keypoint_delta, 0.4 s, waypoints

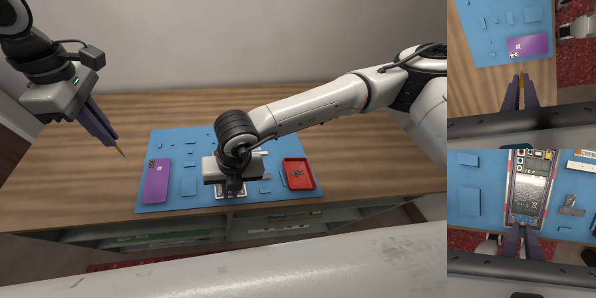R 19 470 181, 0 100 0, 100 0 9, 15. L -275 320 260, 0 100 0, 9 0 -100, 10. Base. Head -8 54. Camera 507, 0 81 58, 100 0 0

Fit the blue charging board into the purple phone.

R501497504493500494507500495 L500500500499500510501500491 B500500500 E500500
